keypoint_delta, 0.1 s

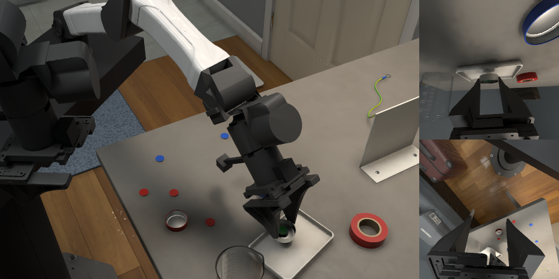R -261 527 474, 9 100 -1, 13 -1 99, 75. L 119 658 489, 46 72 -51, 74 0 67, 39. Camera 694, 0 68 73, 100 0 0

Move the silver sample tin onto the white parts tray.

R500500500 L500502500498498495505498501
